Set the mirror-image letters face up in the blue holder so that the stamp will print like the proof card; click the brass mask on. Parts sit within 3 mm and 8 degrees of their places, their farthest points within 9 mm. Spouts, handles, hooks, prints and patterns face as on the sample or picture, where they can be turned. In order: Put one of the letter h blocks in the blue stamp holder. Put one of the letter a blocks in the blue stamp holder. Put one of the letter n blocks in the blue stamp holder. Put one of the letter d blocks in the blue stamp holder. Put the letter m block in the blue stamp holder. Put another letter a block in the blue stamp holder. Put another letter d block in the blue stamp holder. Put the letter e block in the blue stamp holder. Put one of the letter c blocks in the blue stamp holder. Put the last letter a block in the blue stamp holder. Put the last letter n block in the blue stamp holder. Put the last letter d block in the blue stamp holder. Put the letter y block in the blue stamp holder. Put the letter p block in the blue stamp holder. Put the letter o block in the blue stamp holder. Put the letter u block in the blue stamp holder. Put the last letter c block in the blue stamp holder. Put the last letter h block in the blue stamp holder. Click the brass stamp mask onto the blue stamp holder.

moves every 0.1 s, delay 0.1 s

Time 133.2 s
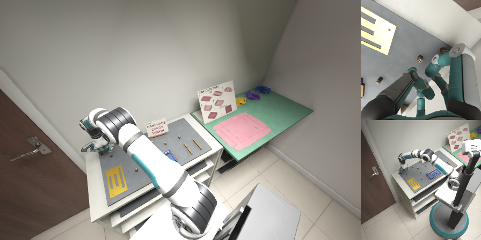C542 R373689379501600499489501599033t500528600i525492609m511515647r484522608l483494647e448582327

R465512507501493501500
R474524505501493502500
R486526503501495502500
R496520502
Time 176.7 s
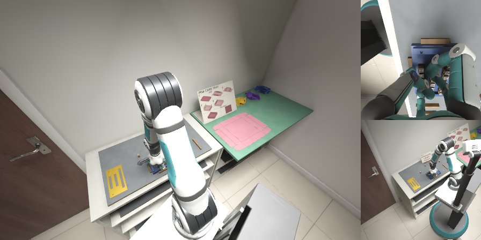C542 R467698357502600502539498592032t500528600i525492609m511512644r484522608l483493646e489544320

Rm505506504
Rm504504503
Rm503502503
Rm503501503
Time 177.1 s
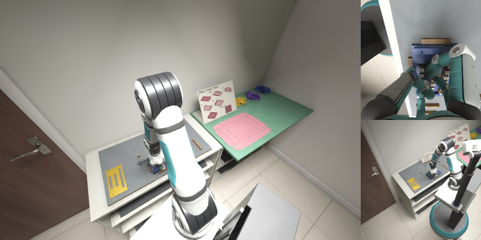C542 R467698357502600502539498592032t500528600i525492609m511512645r484522608l483493646e489544319

R500499501
R500493501m504503503
R499486500m505505503
R493482497
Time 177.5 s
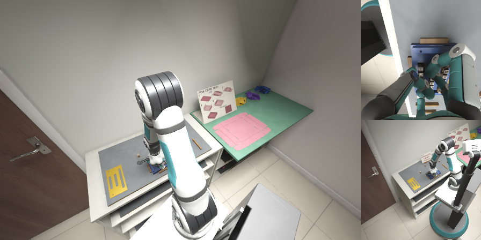C542 R467696357502600502539498592034t500528600i525492609m514514648r484522608l483493646e490542317

R486482495m499501499l500501501
R484487495m497499498
R487494496m496499498
R493498498l500501500
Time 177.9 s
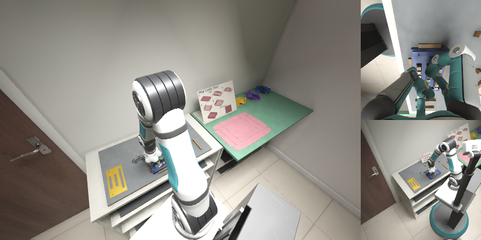C542 R461690356502600502539497592034t500528600i525492609m513515647r484522608l483493646e490540313

R498500499
hold
hold
Ri500500501r500500501l499500501
Rt500490517i506498513m506508503r498503511l486496505
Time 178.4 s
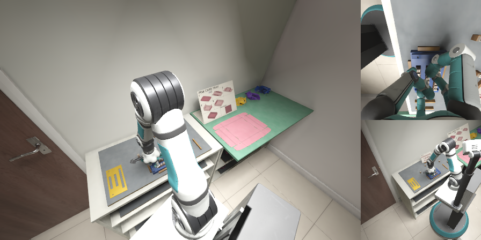C542 R460691355502600502539498592033t500528600i525492609m511515647r484522609l483494647e490540312

Rt500460544i531490533m519527507r488516531l453485507
Rt500413550i565479531m531542505r473537537l429477497
Rt500397530i574476512m531543500r467545526l425476484
Rt500422507i557482492m525535494r475533510
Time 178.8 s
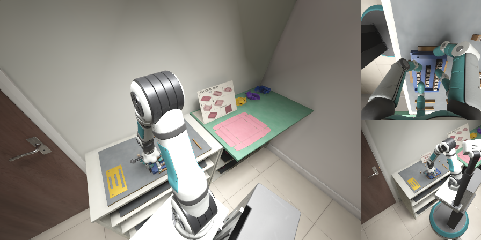C542 R460691355502600502539498592102t500453653i581474645m537551653r462553647l420474650e490540312

Rt500457493i531490485m516522493l474492485
Ri513496490r494508498l490497492
Rt500494498i507498494r497504499
Rl495498495
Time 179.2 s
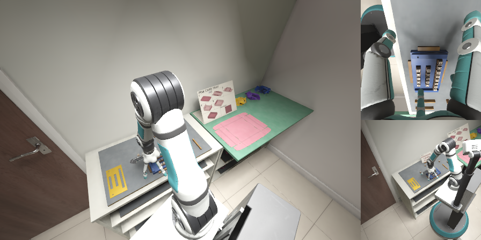C542 R460691355502600502539498592158t500411647i610464631m552572647r448571647l397467638e490540312

R496497498500501501500t500510500m498498500r502497500l490497491
R488494496500504501500t500514500m496495500r505493500
R474493492500509500500m494492500r507491500
R459495488500513500500t500508500m494491500r507491500
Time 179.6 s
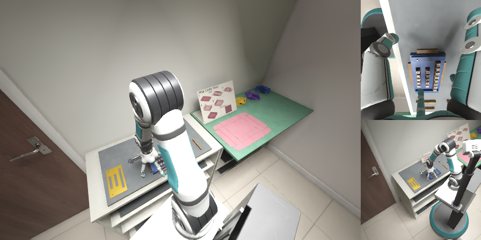C542 R454689354502600502545498589145t500422647i613464629m549567647r452566647l392465634e488540311

R448498484500516501500t500506500m494491500r506492500
R441499482500518502500m494491500r506491500l496498496
R439499481499518502500t500504500m494491500r506492500
R439500481499518501500t500505500m498497500r502497500
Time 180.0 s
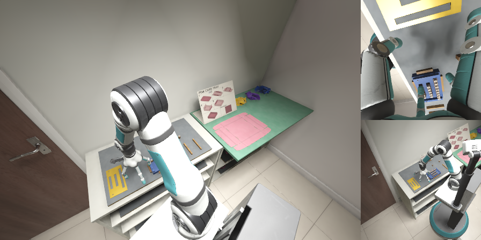C542 R430688347501600501566498575124t500429647i613464629m541557647r459556647l391465632e477544309

R441505481499519501500t500506500m498497500r502497500
R444513482499519502500t500498500
R458522487499516502500t500506501i497501503m493491500r507491500l499500499
R478530493499512501500t500499500i501500500m499499500r501499500l497499497
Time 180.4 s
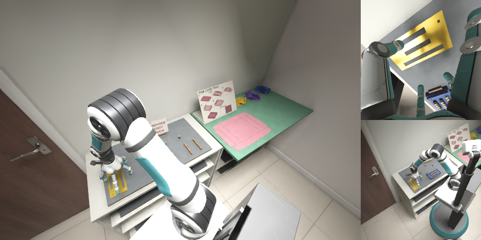C542 R408692340501600500582499557118t500431647i613464629m540554647r461553647l390464632e466550308

R493530498500507501500t500503500m499500500
R500522500t500501499
R502512500500501501500
Rl496499496
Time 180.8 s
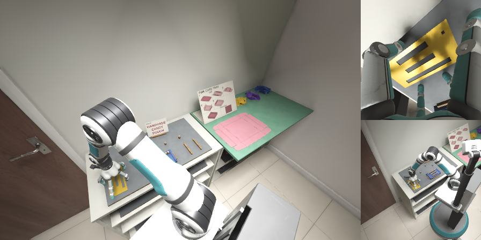C542 R405704339501600500587500549113t500435647i612464630m538552647r462552647l390464632e457558311

hold
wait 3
R502500500t500503500i501499499m499498500r502498500l498499498
R502501501t500505500m498496500r503496500
R502502501t500504500
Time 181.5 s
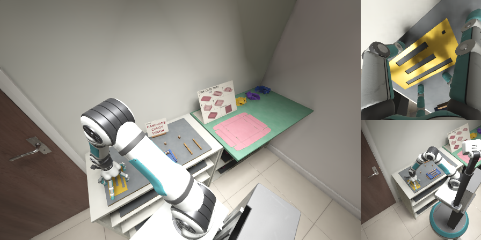C542 R405704339500600500587500549111t500437647i612464630m537552647r463551647l389464631e457558311

Rt500503500m498497500r503496500
Rt500503500m497496500r503496500
Rt500504500
Rt500504500m497496500r503496500
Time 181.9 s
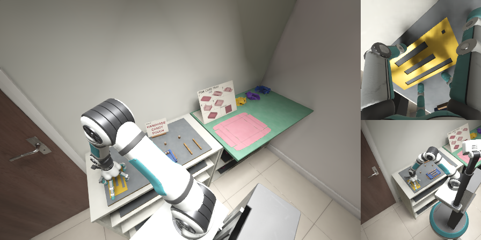C542 R405705339500600500587500549102t500442647i613463629m535548647r466547647l389464631e457559311

Rt500505500m497496500r503496500
Rt500505500m497496500r503496500
Rt500499500m497496500r503496500
Rt500499500m497496500r503496500
hold
Rm497496500r503496500
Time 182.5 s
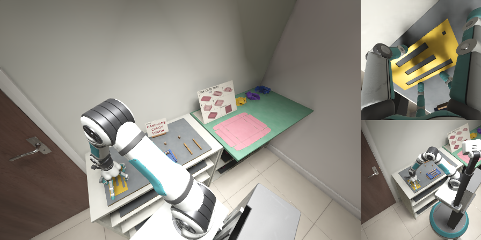C542 R405705339500600500587500549096t500443647i613463629m532545647r468544647l389464631e457559311

Rm497496500r503496500
hold
Rm497496500r503496500
R501501500m497496500r503496500
hold
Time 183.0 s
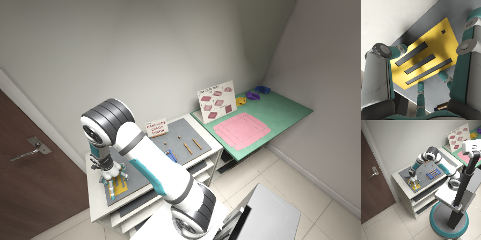C542 R405705339500600500587500549093t500442647i613463629m531543647r469543647l389464631e457559311

Rt500501500m497496500r503496500
Rm497496500
Rt500501500r504496500
Rt500501500m496496500
Rt500501500r504496500
R501500499t500501500m496496500
Rt500501500m496495500r504495500
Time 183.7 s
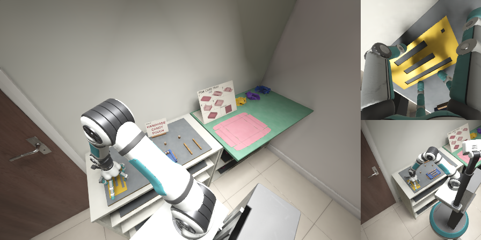C542 R405705339501600500587499549091t500440647i613463629m530541647r470541647l389464631e456559311

Rt500502500m498498499r502498499
Rt500506499i499501501m497496498r503496498l500500499
R502501500t500510499i495502504m496494498r504494498l503501503
Rt500510499i493502506m495494498r504494498l506502505
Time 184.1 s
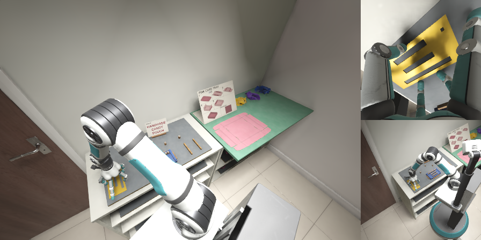C542 R405705339500600500587500549086t500442646i612464630m528538646r472538646l390464632e457559311

Ri494502505l506502505
R501498500i494502505l506502505
R501496500i494502505l506502504
R501493500i494502504m497494499l504501503
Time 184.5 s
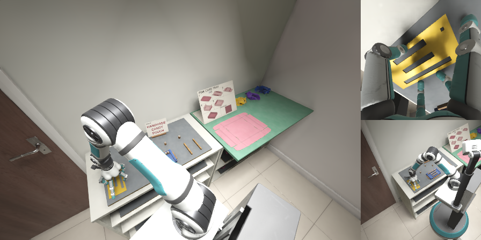C542 R405704339500600500587500549085t500443646i604466636m527538646r472538646l397466638e457558311

R502490500i494502504
R502485500500498500500
R502479500500494500500i495502503l499500499
R505473502500488500500
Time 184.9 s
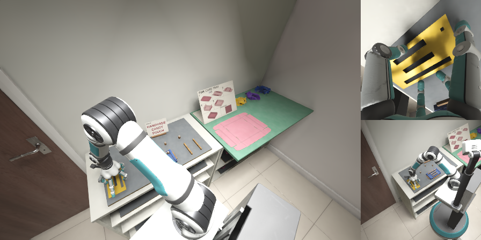C542 R405700339500600500586500551085t500443646i598468641m527538646r473538646l401467640e460555309

R511468506500483500500i496501502
R521470511500479500500i496501502l502501501
R532478515500477500500l504501502
R538488518500476500500i497501502
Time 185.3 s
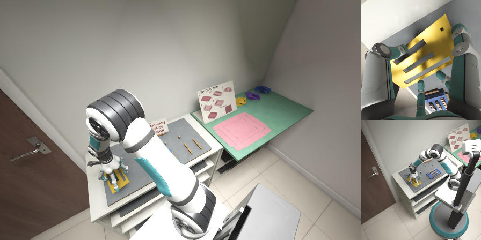C542 R411688342500600500569500572085t500443646i593470643m527538646r473538646l402468641e470547308

R540495520500476500500i497501501l504501502
R540499520500476500500l504502502
R540499520500476500500
R540499519500476500500i499500500l504501502
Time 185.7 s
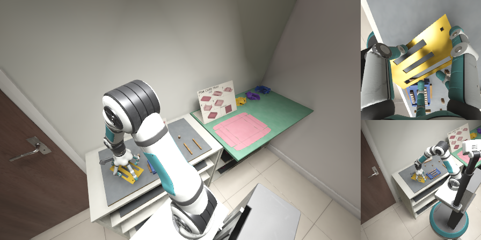C542 R425686349500600500544500590085t500443646i590471645m527538646r473538646l406469643e476544310

R540499520500476500500l504501502
R541499519500476499500
R541499520501476499500
R540499520501476500500
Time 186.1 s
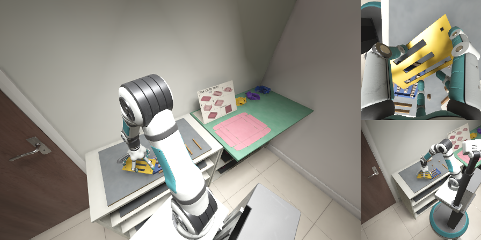C542 R444686359500600499505501600085t500443646i589471645m527538646r473538646l410471645e486542313

R540499519500476500500
R540500519500476499500
R538502518501477499500
R532506515501480500500
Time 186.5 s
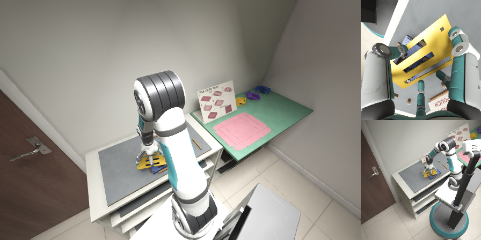C542 R461687367500600500470500595085t500443646i589471645m527538646r473538646l411471645e492541317

R524511511500484500500
R515512507500488499500
R507511503500493499500
R502508500
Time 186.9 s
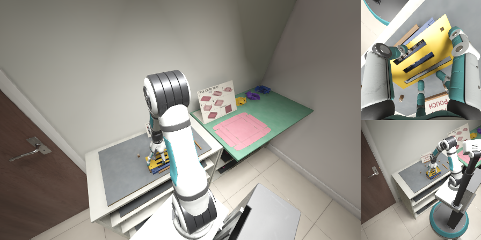C542 R469691372500600500450500587085t500443646i589471645m527538646r473538646l411471645e493544322

R501506499501499500500
R500503499
hold
hold
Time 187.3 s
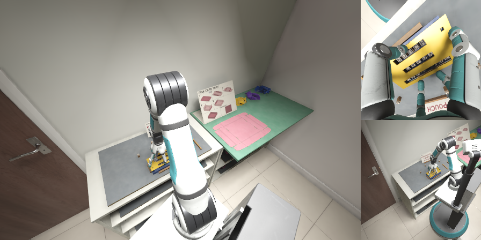C542 R470694372500600500449500586085t500443646i589471645m527538646r473538646l411471645e493545323

R501499500
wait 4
R501501499
R500502499
R500504499
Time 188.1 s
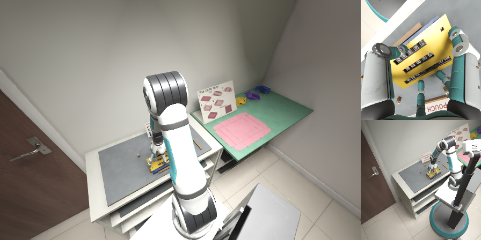C542 R470694372500600500449500586085t500443646i589471645m527538646r473538646l411471645e492545323

R501504500
R501504500
R501503500
hold
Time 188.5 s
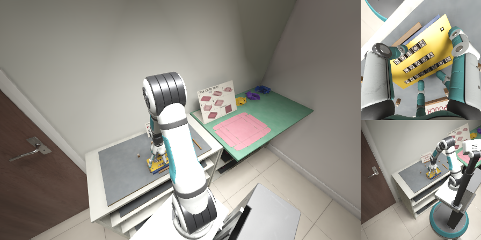C542 R469696372500600500449500586085t500443646i589471645m527538646r473538646l411471645e492546325

R501500499
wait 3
R501503499
R501505499
R501507499
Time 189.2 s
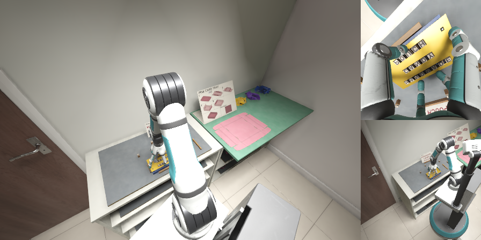C542 R469697372500600500449500586084t500443646i589471645m527538646r473539646l411471645e492546325

R501509499
R501511499
R501512499
R501513499
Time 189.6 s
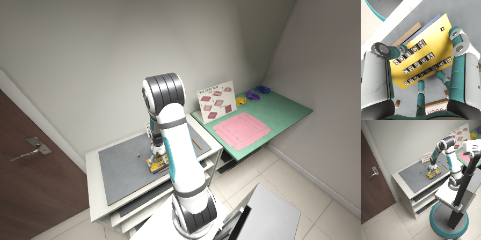C542 R469698373500600499449501586084t500442646i589470645m526537645r473538645l410470645e491547327

hold
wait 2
R502509498
R502505498
R501501498
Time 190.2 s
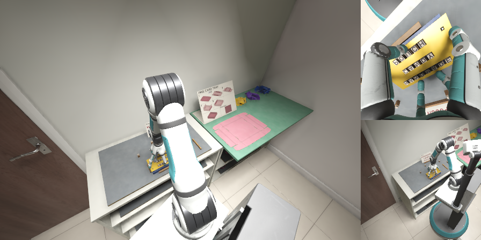C542 R469697372500600499449501586084t500442646i589470644m526537645r473537645l410470645e491547327

R501498499
R501497499
hold
hold
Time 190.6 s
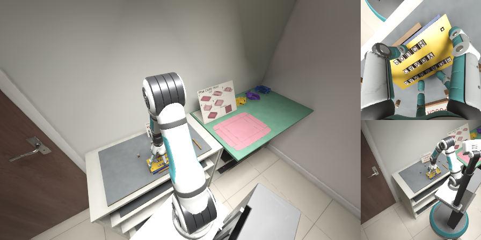C542 R469697371500600500449500586084t500443646i589471645m526538646r473538646l411471645e492546325

hold
hold
R501499500t500506500i502500499m499497500r501497500l498499499
R501499500500500500500t500497501i510497495m506507502r494507502l493498497
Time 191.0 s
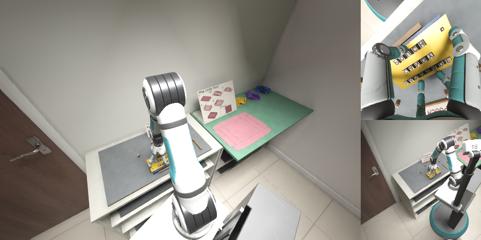C542 R469697372500600500449500586084t500443646i589471645m526538646r473538646l411471645e492546325

Rt500486501i518495489m514518501r486518501l481494488
Rt500483500i517495489m517521500r484521500l484495489
Rt500482499i512496491l487496491
Rt500492499i508497493l491497492
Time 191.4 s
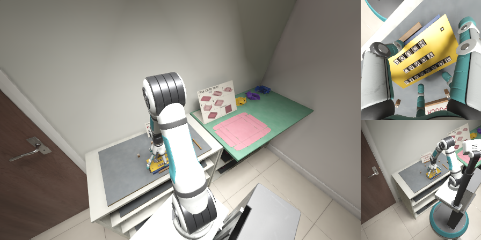C542 R469697372500600500449500586121t500430647i606466635m539555648r461555647l395466636e492546325

Rt500498499i506498495
Rt500501500
hold
hold
hold
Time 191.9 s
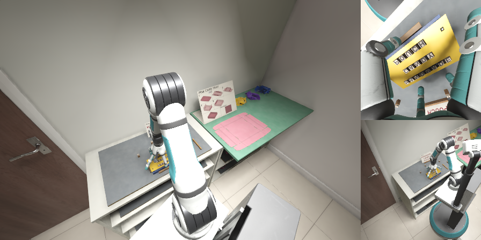C542 R469697372500600500449500586132t500425647i613463629m543560647r457560647l388463629e492546325

hold
R501497499
R501494499
R501486499
R501475500
R501463500
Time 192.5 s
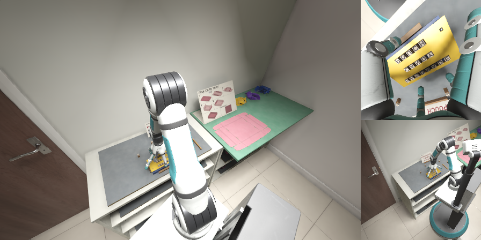C542 R469694371500600500449500586132t500425647i613463629m543560647r457560647l388463629e493545323

R501454500
R501456499
R501467499
R500480500
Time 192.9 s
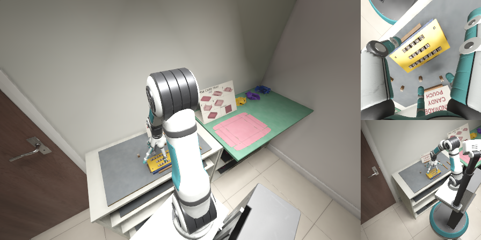C542 R469675372500600500449500586132t500425647i613463629m543560647r457560647l388463629e499537309

hold
hold
R501500500
hold
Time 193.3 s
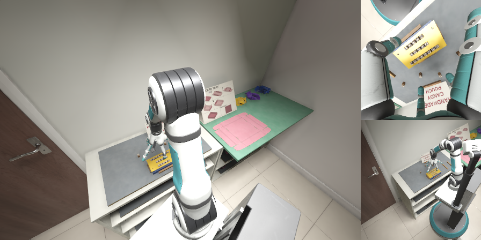C542 R469672372500600500449500586132t500425647i613463629m543560647r457560647l388463629e500536308

hold
hold
hold
hold
